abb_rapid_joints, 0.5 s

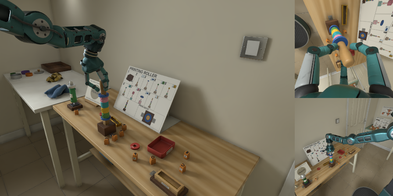R joints -31 57 33 19 -101 54, 577 296 1037, 31 -9 -95, 87 -37 32, 37, tips 0 -27 152, 23 14 153, -24 14 153. Torso joints 837. Base. Camera 348 -519 1351, 46 79 -41, 87 -50 2
MoveAbsJ [-30.7,56.9,32.9,18.5,-100.9,54.2], vmax, fine, tool0;
g_MoveTo 37.4;
Set_thumb [0.0,-26.8,151.9];
Set_index [23.5,13.6,152.7];
Set_middle [-23.5,13.6,152.5];
Set_torso [836.6];
Set_base [0.0,0.0,0.0];

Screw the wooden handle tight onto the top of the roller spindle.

MoveAbsJ [-30.7,57.0,32.6,-3.2,-109.9,-7.9], vmax, fine, tool0;
Set_thumb [0.0,-26.9,151.9];
Set_index [23.2,13.8,152.8];
Set_middle [-23.9,13.9,152.5];
